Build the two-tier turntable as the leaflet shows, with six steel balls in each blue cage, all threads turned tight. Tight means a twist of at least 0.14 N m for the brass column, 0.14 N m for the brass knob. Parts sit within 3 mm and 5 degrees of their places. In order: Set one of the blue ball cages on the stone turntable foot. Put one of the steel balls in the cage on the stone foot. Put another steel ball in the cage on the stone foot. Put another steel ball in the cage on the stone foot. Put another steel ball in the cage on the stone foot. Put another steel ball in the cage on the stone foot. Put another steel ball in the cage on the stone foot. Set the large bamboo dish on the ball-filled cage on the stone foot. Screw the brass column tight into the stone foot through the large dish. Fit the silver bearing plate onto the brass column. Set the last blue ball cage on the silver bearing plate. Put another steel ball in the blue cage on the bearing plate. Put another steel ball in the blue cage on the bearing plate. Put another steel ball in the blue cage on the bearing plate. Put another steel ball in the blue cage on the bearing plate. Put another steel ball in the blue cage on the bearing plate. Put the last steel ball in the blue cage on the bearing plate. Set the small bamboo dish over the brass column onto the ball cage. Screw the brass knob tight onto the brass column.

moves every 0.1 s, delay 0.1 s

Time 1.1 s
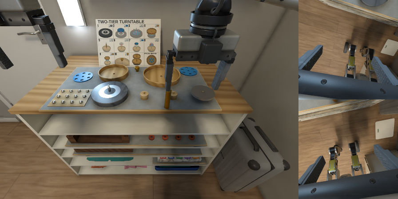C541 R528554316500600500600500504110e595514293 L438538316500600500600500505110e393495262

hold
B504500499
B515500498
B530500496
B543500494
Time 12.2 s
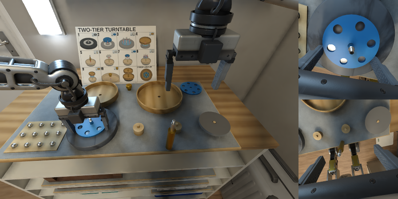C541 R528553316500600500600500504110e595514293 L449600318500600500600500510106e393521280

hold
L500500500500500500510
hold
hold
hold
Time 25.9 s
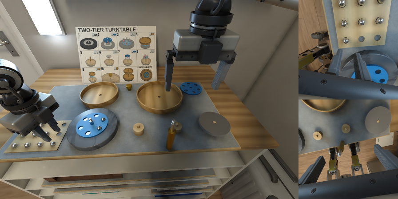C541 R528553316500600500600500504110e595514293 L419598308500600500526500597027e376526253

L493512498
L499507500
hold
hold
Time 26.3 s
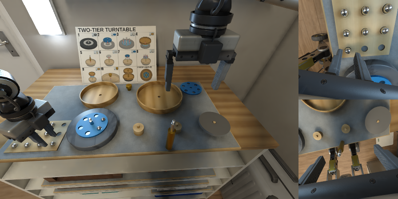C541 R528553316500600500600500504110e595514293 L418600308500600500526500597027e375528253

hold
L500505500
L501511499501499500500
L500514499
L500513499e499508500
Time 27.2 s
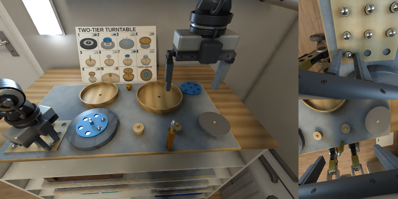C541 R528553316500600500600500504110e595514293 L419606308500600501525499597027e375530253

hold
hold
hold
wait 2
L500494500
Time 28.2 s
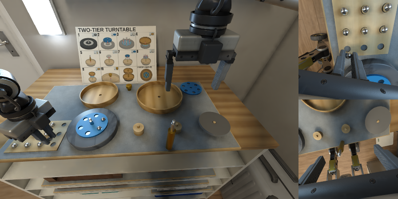C541 R528553316500600500600500504110e595514293 L420595309500600501525499597015e376528253

L532480528
L540489533499501500500
L541493535e531485546
L541496536
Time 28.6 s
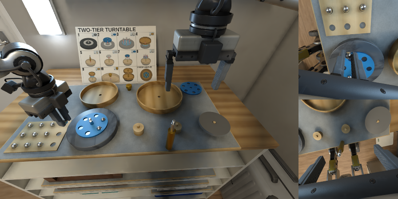C541 R528554316500600500600500504110e595514293 L436589322500600500526501597015e386522271

L539500534
L531513526
L520525517
L509526508
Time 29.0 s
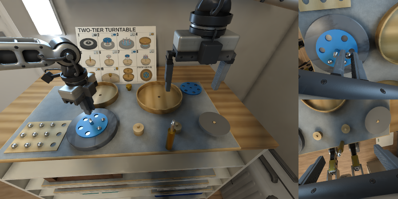C541 R528554316500600500600500504110e595514293 L449596334500600500526500597015e398523285

L502519503
L500510500
hold
hold
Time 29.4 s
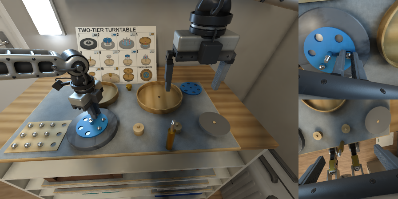C541 R528554316500600500600500504110e595514293 L450599334500600500526500597015e399525286

hold
hold
L500500500500500500512
hold
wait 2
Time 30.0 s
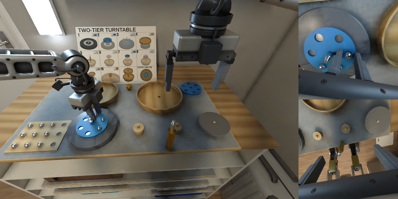C541 R528554316500600500600500504110e595514293 L450599334500600500526500597027e399525286

L500499500
L500493500
L499485500
L496473499
L491466496e493483489
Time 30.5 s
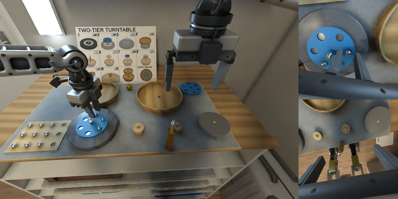C541 R528554316500600500600500504110e595514293 L449593334500600500526500597027e398523285

L475476490
L459493484
L451506481
L451511480
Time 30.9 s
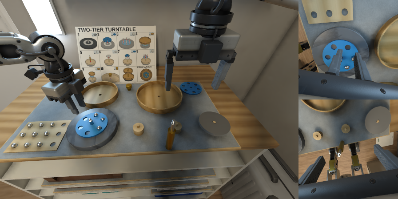C541 R528553316500600500600500504110e595514293 L434587328500600500526499597027e388521273

L451513480
L452514481
L455516482e482510467
L462518485
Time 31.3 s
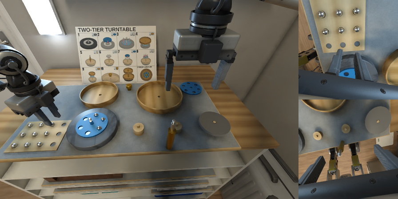C541 R528553316500600500600500504110e595514293 L412595319500600500526500597027e378527258

L477517491
L491515496
L499509500
hold
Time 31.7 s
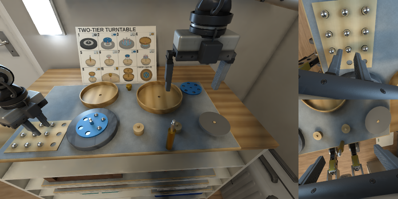C541 R528554316500600500600500504110e595514293 L408600318500600500526500597027e376529254

L500500500
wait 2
L500500500
L500503500
L500509500
L500514500
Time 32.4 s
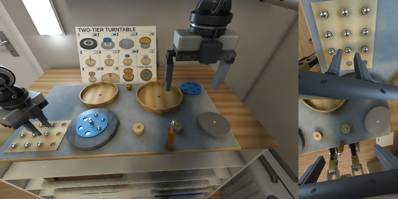C541 R528553316500600500600500504110e595514293 L408601318500600500526500597027e376530255

L500515500500499500500
L500511500
L500505500
hold
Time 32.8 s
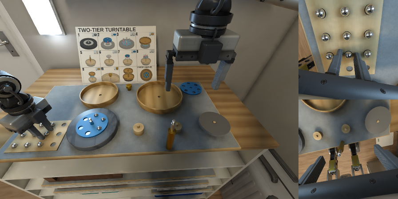C541 R528553316500600500600500504110e595514293 L408606318500600500525500597027e376531256

hold
L500500500500500500484
hold
hold
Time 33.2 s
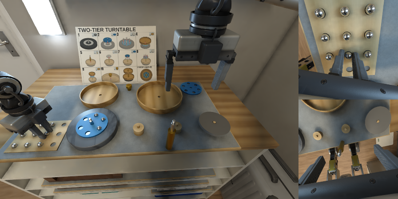C541 R528553316500600500600500504110e595514293 L408606317500600500525500597015e376531256

hold
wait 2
L501493500
L504486500
L518482499
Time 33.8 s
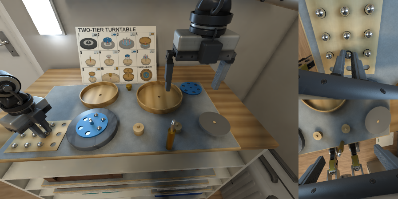C541 R528553316500600500600500504110e595514293 L408603318500600500525500597015e376530255

L535481497
L547483496500501500500e510487519
L552486496
L554488496
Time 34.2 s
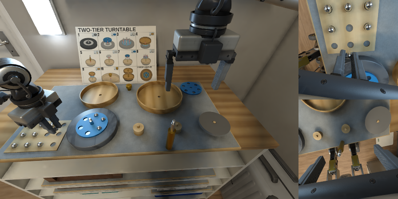C541 R528553316500600500600500504110e595514293 L426596316500600500525500597015e380525263

L553489496
L547497496
L539507496
L523513498e512500516
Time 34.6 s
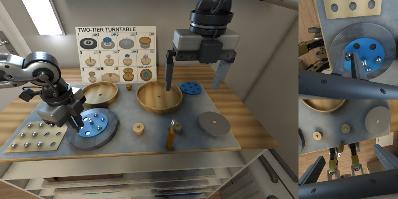C541 R528553316500600500600500504110e595514293 L446595314500600500525500597015e388523275

L508514500e505501507
L500509500
L499504500
hold
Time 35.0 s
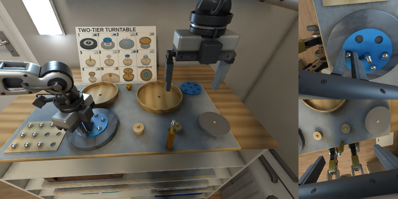C541 R528554316500600500600500504110e595514293 L448599314500600500525500597015e390524277

hold
L500500500500500500512
hold
hold
hold
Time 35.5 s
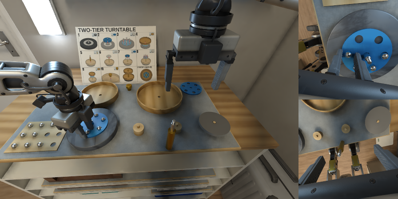C541 R528554316500600500600500504110e595514293 L448599314500600500525500597027e390524277

L500499500
L500494500
L498488500
L492480502
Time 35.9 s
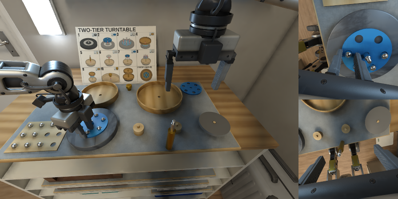C541 R528554316500600500600500504110e595514293 L448597314500600500526500597027e389523276

L483476506
L470485511
L459498514
L453506515
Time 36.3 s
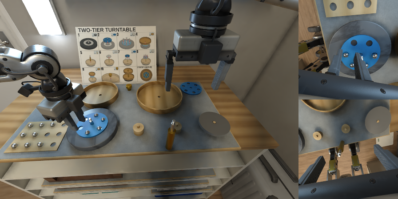C541 R528554316500600500600500504110e595514293 L439590318500600500525500597027e384523269

L453508515
L453508516e492506488
L454508516e494503490
L459511514
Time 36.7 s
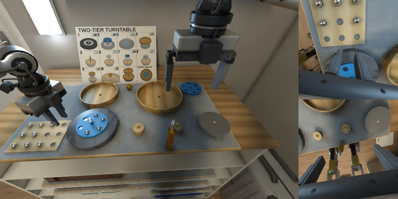C541 R528554316500600500600500504110e595514293 L419593324501600500525500597027e380526264

L467514511
L480515506
L493512502
L499507500
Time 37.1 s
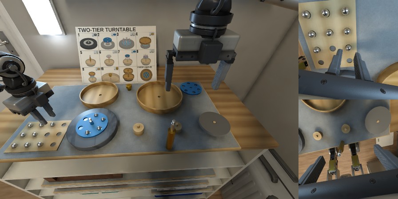C541 R528553316500600500600500504110e595514293 L407599328500600500525500597027e380528263

hold
hold
L501506500
L501511500
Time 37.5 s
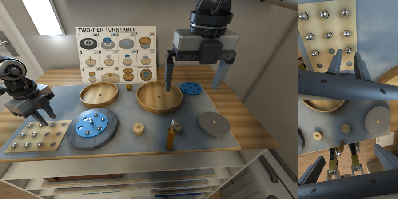C541 R528553316500600500600500504110e595514293 L407601328500600500526500597027e380529263

L501514500
L501513500
L500508500
L500503500
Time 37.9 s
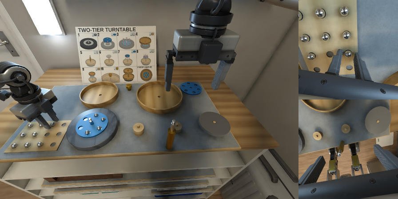C541 R528553316500600500600500504110e595514293 L407606328500600500525500597027e380530264

hold
L500500500500500500484
hold
hold
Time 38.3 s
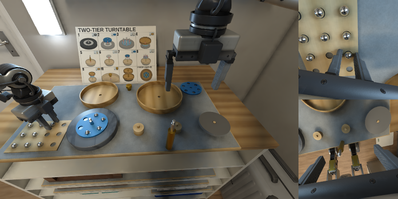C541 R528553316500600500600500504110e595514293 L407606328500600500525500597015e380530264

hold
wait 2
L500494500
L503488500
L514483501
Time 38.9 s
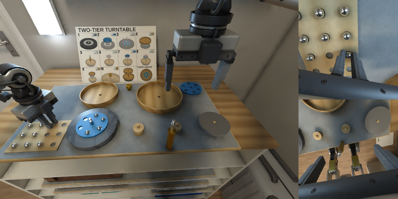C541 R528553316500600500600500504110e595514293 L407604328500600500525500597015e380530264

L526481502
L538482503e511488516
L545485503
L548487503
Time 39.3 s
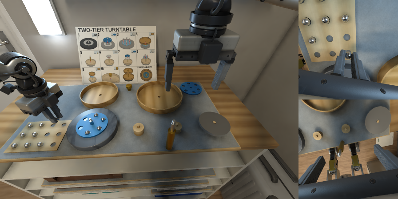C541 R528554316500600500600500504110e595514293 L422596329500600500525500597015e384525270

L547489502
L540499502
L529509502
L516514501
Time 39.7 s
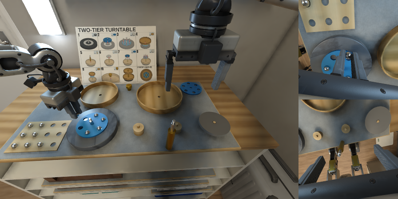C541 R528554316500600500600500504110e595514293 L439596330500600500526500597015e391524279

L505513500
L500508500
hold
L500500500
